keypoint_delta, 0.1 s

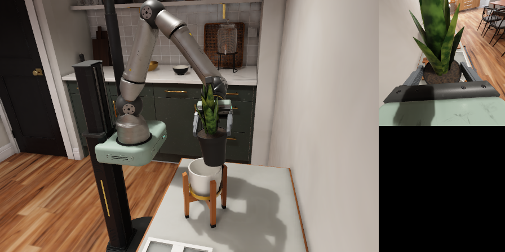R 57 342 698, -16 38 -91, -97 9 21, 93. Base. Camera 677, -1 42 91, 100 4 0

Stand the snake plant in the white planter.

R495503503488503502507497498
